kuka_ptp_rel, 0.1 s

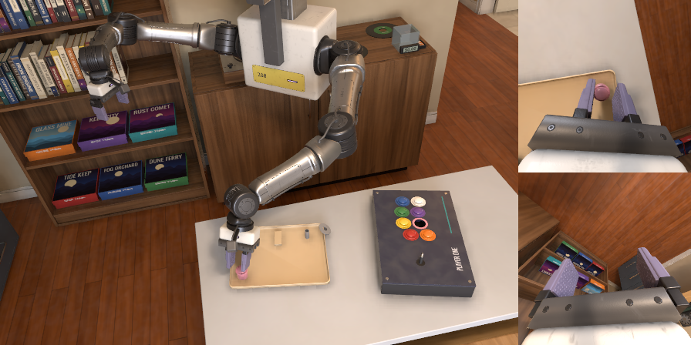R joints 115 56 -102 93 105 -97 122, 534 -360 1090, 1 2 -100, 100 7 2, 94. L joints 87 23 -96 54 -108 63 47, 766 232 894, 44 8 -89, 19 -98 0, 30. Torso joints 337. Base. Camera 1331 727 1860, -62 -43 -66, -50 86 -10

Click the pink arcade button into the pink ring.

L: PTP_REL {A1 -0.40, A2 -0.01, A3 -0.09, A4 -0.09, A5 -0.21, A6 -0.41, A7 0.11}
